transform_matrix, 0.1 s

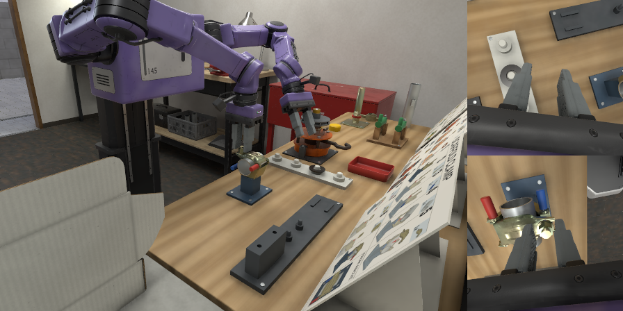R 405 24 142, -1 1 -100, -100 1 1, 27. L 507 213 161, 53 -25 -81, -42 -91 0, 36. Base. Camera 885 -646 460, -56 73 -39, 79 62 4
right matrix: -0.007 -1.000 -0.006 0.405 -1.000 0.007 0.005 0.024 -0.005 0.006 -1.000 0.142; gripper: 0.027
left matrix: 0.732 -0.425 0.533 0.507 -0.343 -0.905 -0.250 0.213 0.588 0.000 -0.809 0.161; gripper: 0.036
base: 0.000 0.000 0.000

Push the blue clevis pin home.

right matrix: -0.012 -1.000 -0.007 0.404 -1.000 0.011 0.005 0.013 -0.005 0.007 -1.000 0.145
left matrix: 0.732 -0.425 0.533 0.507 -0.343 -0.905 -0.250 0.213 0.589 0.000 -0.808 0.161
